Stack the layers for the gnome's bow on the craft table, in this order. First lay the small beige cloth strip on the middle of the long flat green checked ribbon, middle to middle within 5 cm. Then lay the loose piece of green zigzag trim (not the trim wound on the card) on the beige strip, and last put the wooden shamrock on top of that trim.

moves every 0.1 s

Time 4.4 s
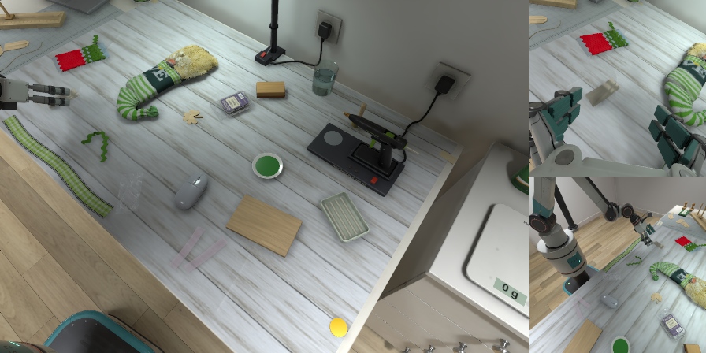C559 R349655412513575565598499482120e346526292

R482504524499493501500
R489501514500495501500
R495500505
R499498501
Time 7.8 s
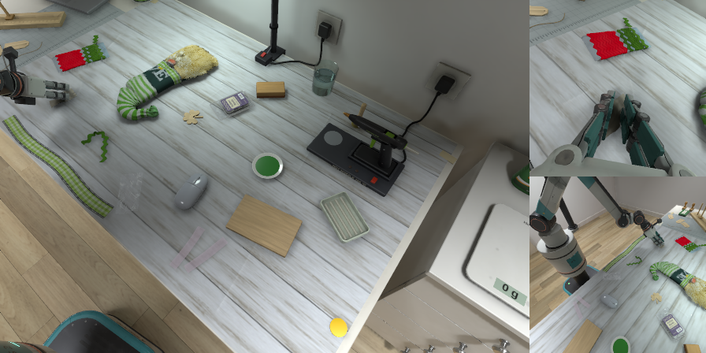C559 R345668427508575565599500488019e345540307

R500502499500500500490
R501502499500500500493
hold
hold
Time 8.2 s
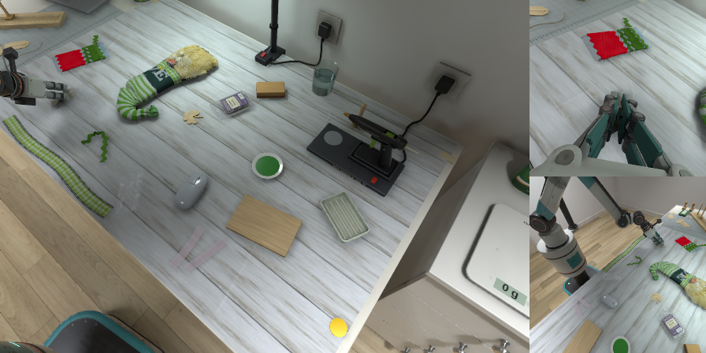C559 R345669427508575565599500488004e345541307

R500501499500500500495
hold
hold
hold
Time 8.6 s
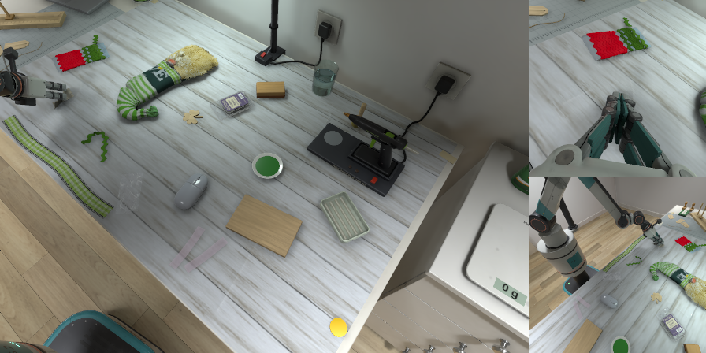C559 R345669427508575565599500488001e345541307

hold
hold
R501490497
R502479493500502500500
R505469481500508500500
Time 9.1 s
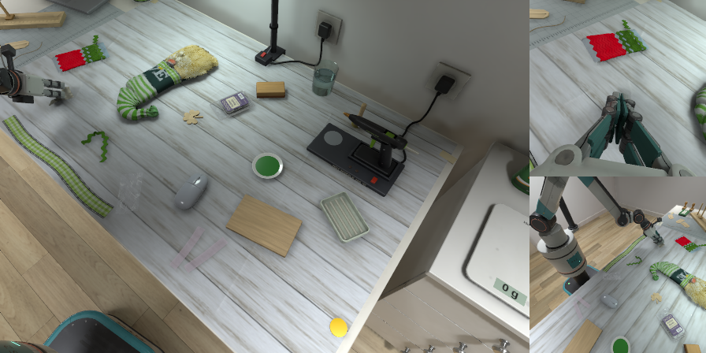C559 R345665426509575565599500487001e345538305

R508466468499514500500
R510473460499517500500
R511483458500518500500
R512490458500519500500
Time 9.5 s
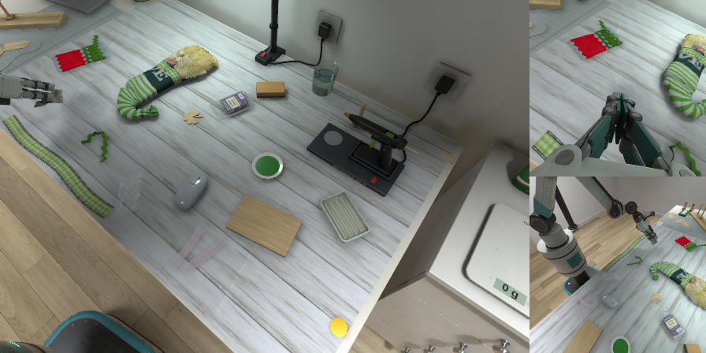C559 R349654411523576560593500464001e343527292

R511494458500519500500
R511497458499519500500
R511498458499519500500
R511500457499518501500
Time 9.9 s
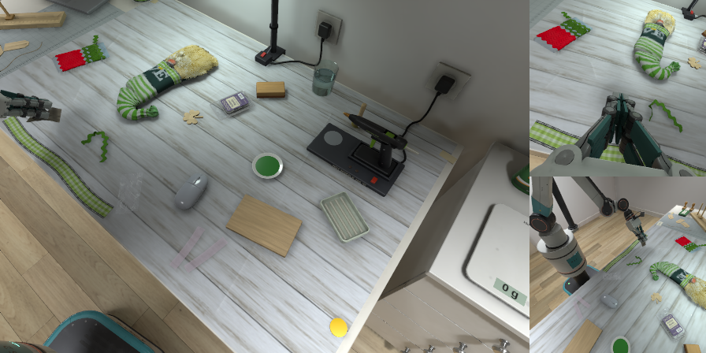C559 R354653393539577551580500440001e341522285

R511502456499518501500
R512504454499519500500
R511508455499518500500
R508516466499515500500
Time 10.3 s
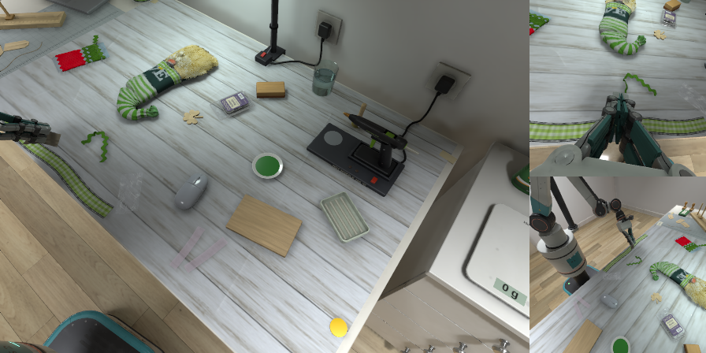C559 R359655373550577539561500421001e340520281

R505523481499511500500
R502523493499506500500
R501518497
R500514498
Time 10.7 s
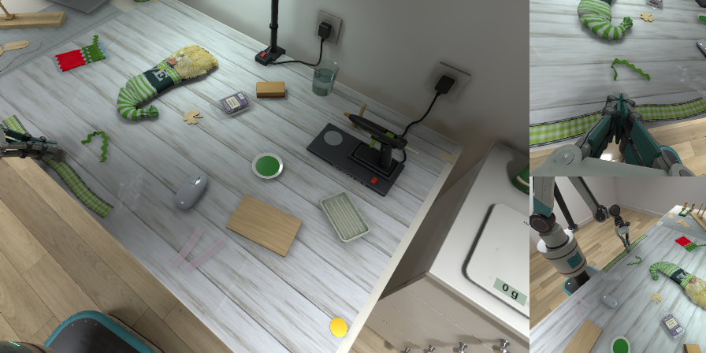C559 R360664369554577533553500415001e338525289

R500513498
R500508499
hold
hold
R500498499500500500533
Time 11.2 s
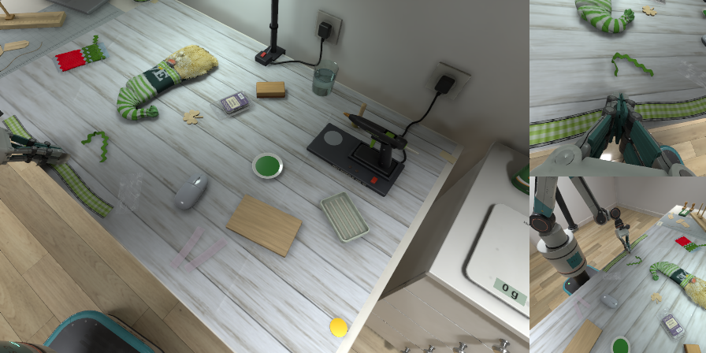C559 R360668368554578533553500415001e337528293

hold
R501499499
hold
hold
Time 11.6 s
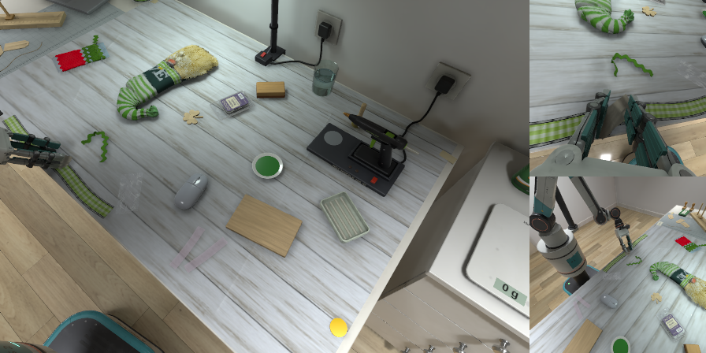C559 R360668368554578533553500415034e337528293

hold
hold
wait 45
R501486500500500500540
R504472501500500500540
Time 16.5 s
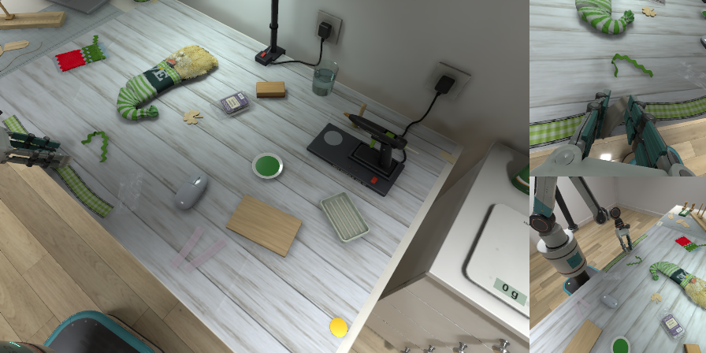C559 R360668369554578533553500415034e337526291

R511463504501501500540
R520462509501502500540
R530472516501502499524
R536485520
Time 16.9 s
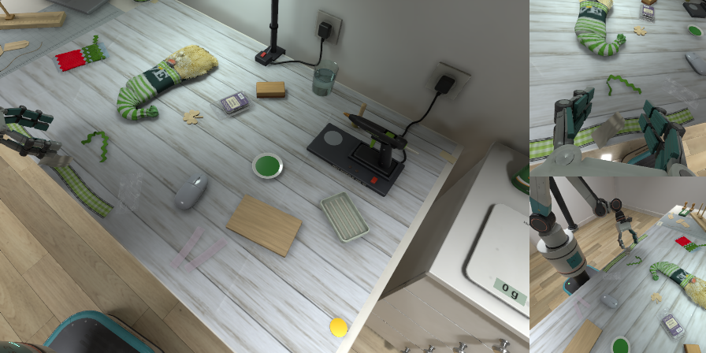C559 R368652373555578532551500414100e343519281

R534495520501501499500
R529499516
R520501510
R512502505
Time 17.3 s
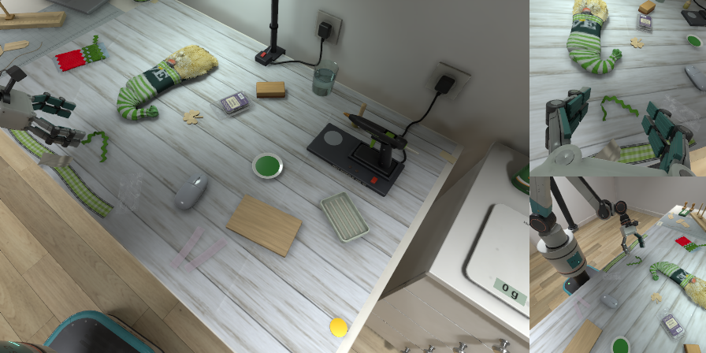C559 R381651380555577531550500413100e348521284

R506500502
R502499500
hold
hold
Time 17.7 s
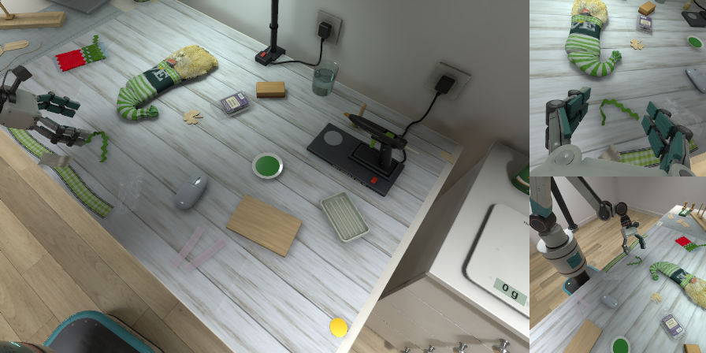C559 R382652381555577532550500413100e349521285

hold
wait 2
R508507503500501500460
R515516507500501500460
R517522508500500500460
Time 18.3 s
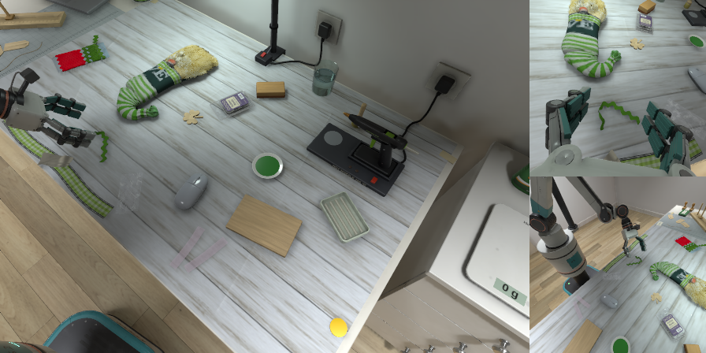C559 R385656383556577531549500413097e350524289

R515524506500500500460
R510522504501500500460
R506519501500500500470
R503514499500500500500
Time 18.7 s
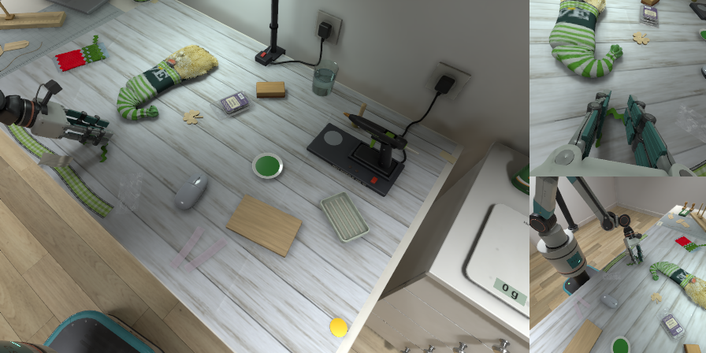C559 R390665385556577532549500413033e352531298

R501509499
R500503499
hold
hold
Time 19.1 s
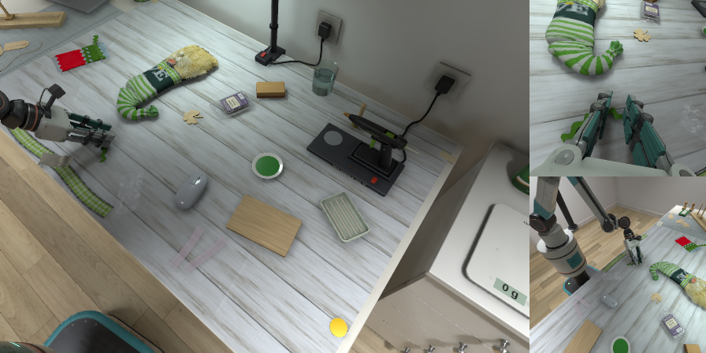C559 R390668385556576532549500413028e352532299

hold
R501502499500500500490
R501502499500500500490
R501502500500500500490
hold
R500502499500500500491
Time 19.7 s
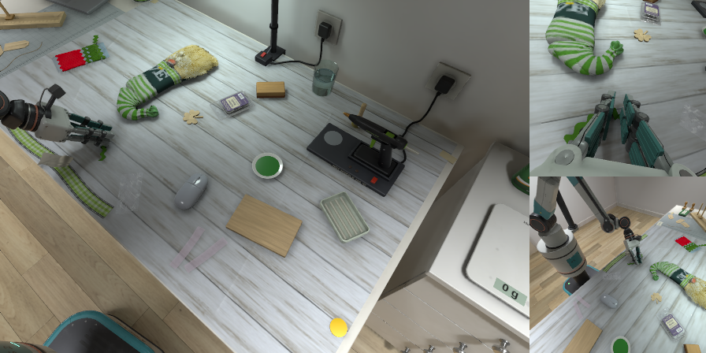C559 R390668385556576532550500413017e352532299

R501502499500500501491
R501502499499500501491
R501501499500500500495
hold
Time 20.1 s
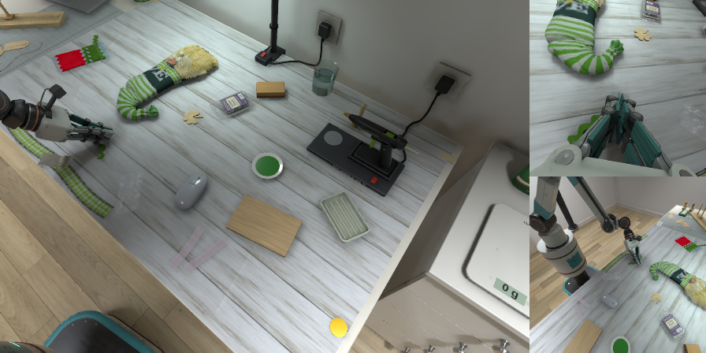C559 R390669385556577532550500413001e352532300

hold
hold
hold
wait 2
R500489499
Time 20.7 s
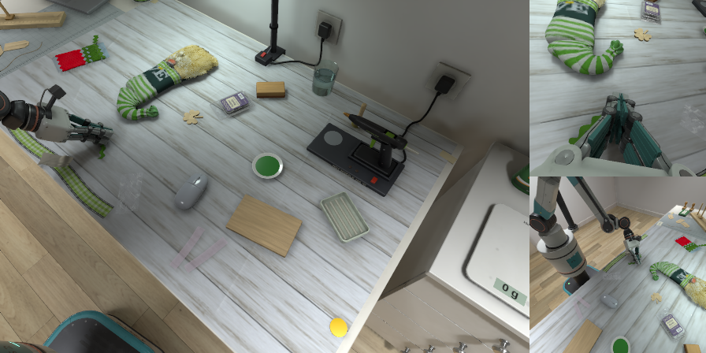C559 R390669385556576532550500413001e352532300

R498476498499499500500
R492462494500496500500
R484456489500493501500
R473465482500491501500
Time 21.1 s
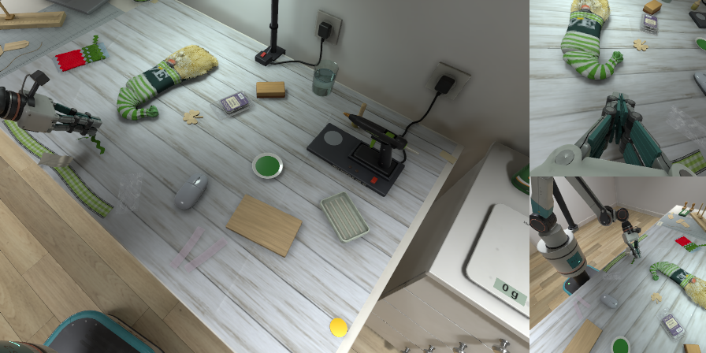C559 R387655383553577534554500416001e351523287

R463479477500491500500
R461490477500492500500
R464497478500493501500
R471503481500495501500
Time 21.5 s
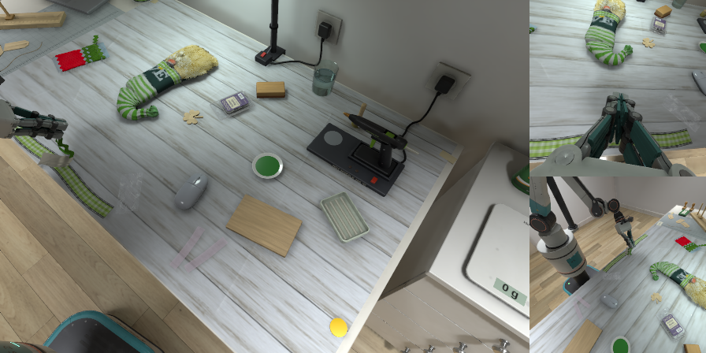C559 R372649375549577540563500423001e346516276

R478508485500497500500
R487516491
R494522496
R499524499
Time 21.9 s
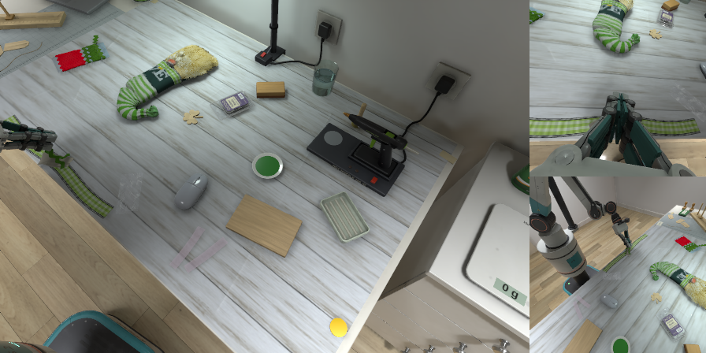C559 R364656370548577542566500425001e342519281

R500523499
R500518498
R500513498
R500506499
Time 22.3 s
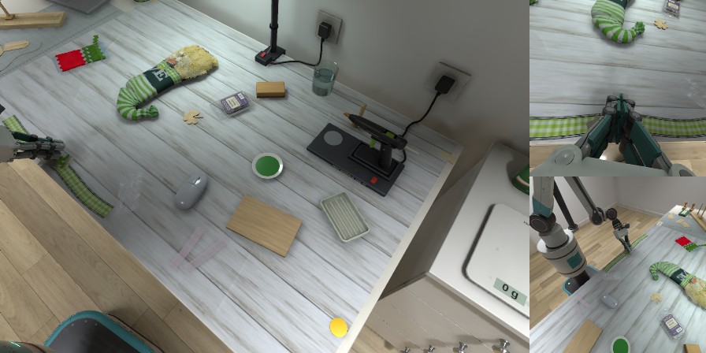C559 R364665370548577542566500425001e341524289

hold
hold
hold
R501498499500500500517
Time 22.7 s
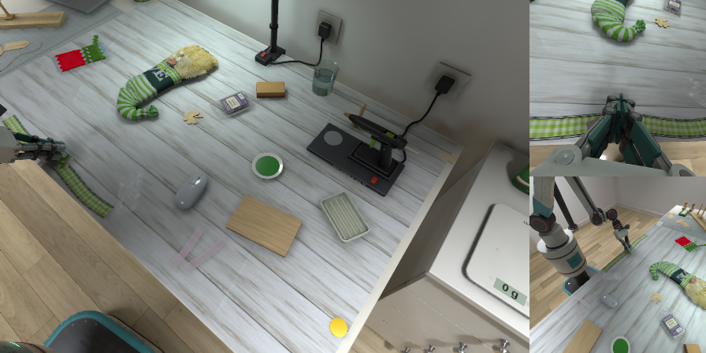C559 R364666370548578542566500425001e341525290

hold
hold
hold
hold
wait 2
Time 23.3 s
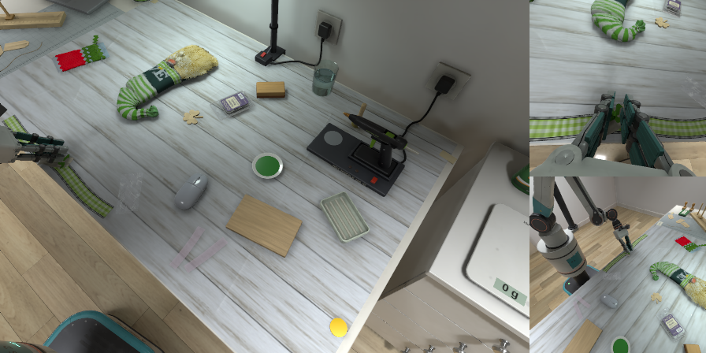C559 R364666370548578542566500425018e341525289

R502483499500500500540
R505467501500501501540
R515460504500503501540
R527463510500504500540
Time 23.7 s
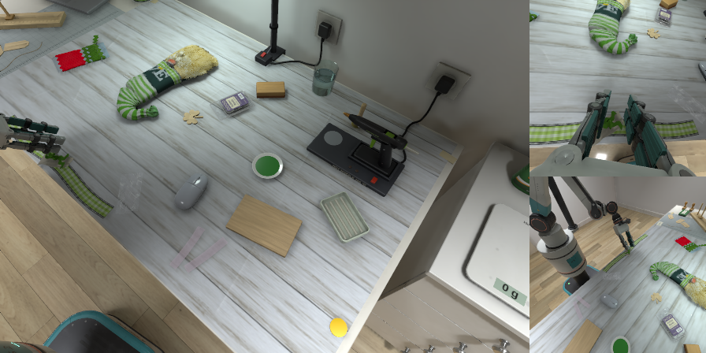C559 R368653371548578540564500423045e344518279

R538476516500505500540
R546489520500506500516
R549496521500506500500
R549498520500506500500
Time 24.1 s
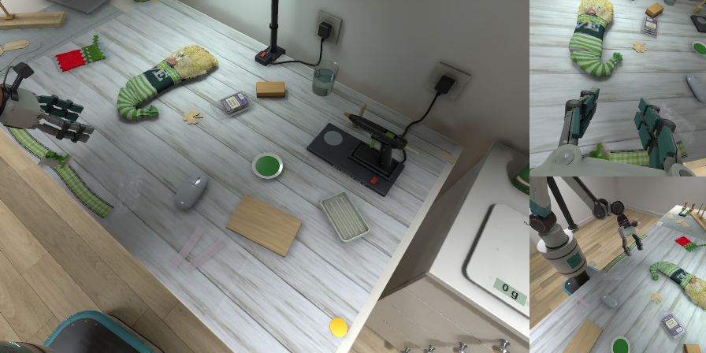C559 R388649380550579534557499418074e351518279

R549498520501507500500
R549499520501507500500
R549499520500507500500
R549500520500507500500
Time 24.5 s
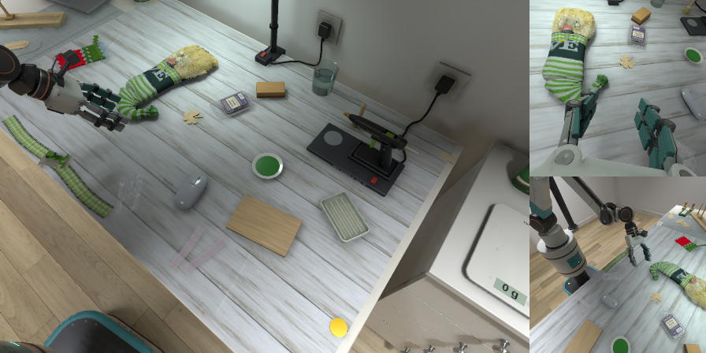C559 R409649389553580529548500412074e359522286

R549502520500507501500
R548504519500507501500
R548506519500507500500
R547508519500506500500
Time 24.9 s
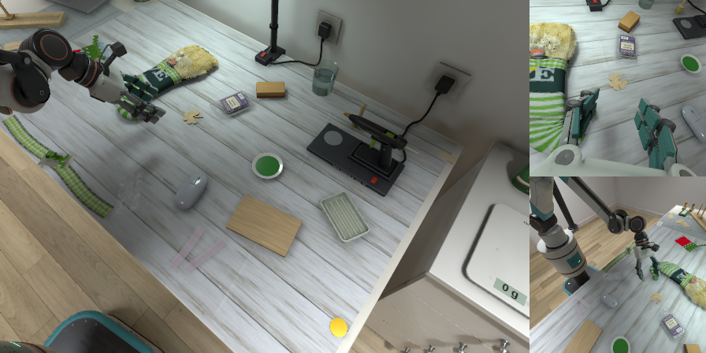C559 R430652398554581522539500408074e368530294

R542509517500505500500
R535509514501504500500
R524506509
R515503505500501499500
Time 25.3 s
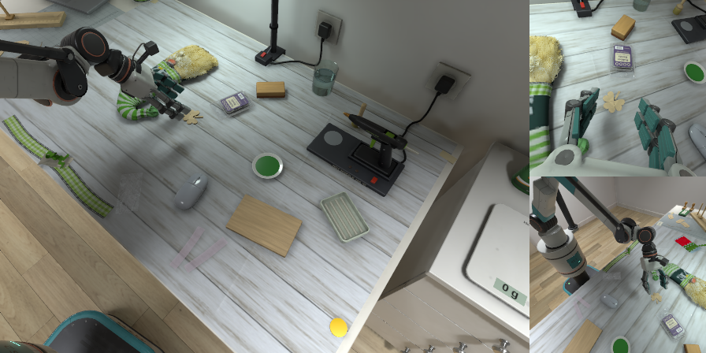C559 R444656404555581520534500406074e375538300

R507501502
hold
hold
hold
hold
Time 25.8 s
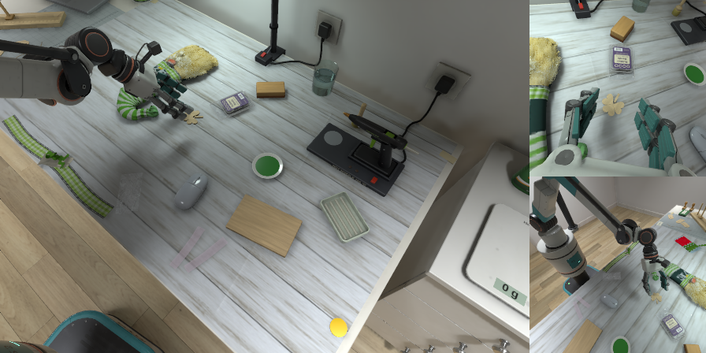C559 R445656405556581519534500406074e376539302

hold
hold
R508505503500500500497
R514512506500500500497
R516517507501500501497
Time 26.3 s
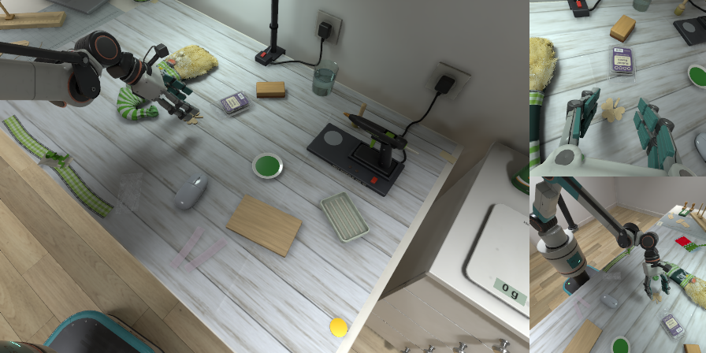C559 R449660407556581519534499406071e378542304

R513518506
R509516504500500500500
R505514501
R502510500
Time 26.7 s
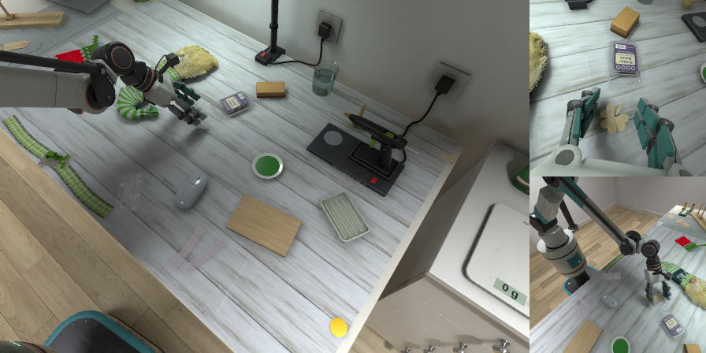C559 R452667409555581519534500406071e381549308

R501506499
R501503499
hold
hold
R500498499500500500479
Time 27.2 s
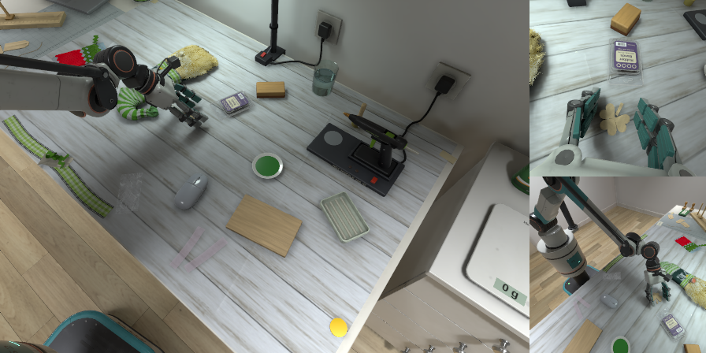C559 R452669409555581520534500406071e382550308

hold
hold
hold
hold
